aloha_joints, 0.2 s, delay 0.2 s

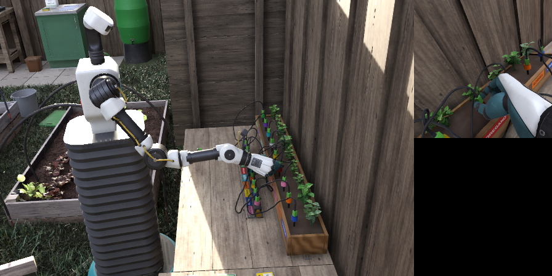R joints 28 16 67 -8 -27 90, 685 -395 137, 80 34 -50, 44 -90 9, 3, tips 21 34 124, 16 60 125, 7 45 62, -10 43 56, -22 42 51. Torso joints 419. Base. Camera 169 -1809 1066, 13 87 -47, 98 -18 -6
[0.483, 0.280, 1.169, -0.131, -0.477, 1.564, 0.03, 0.021, 0.034, 0.124, 0.016, 0.060, 0.125, 0.007, 0.045, 0.062, -0.010, 0.043, 0.056, -0.022, 0.042, 0.051, 0.419, 0.000, 0.000, 0.000]

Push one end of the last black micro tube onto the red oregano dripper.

[0.508, 0.286, 1.195, -0.065, -0.557, 1.518, 0.05, 0.020, 0.033, 0.124, 0.015, 0.061, 0.125, 0.007, 0.045, 0.063, -0.011, 0.042, 0.056, -0.021, 0.041, 0.051, 0.419, 0.000, 0.000, 0.000]
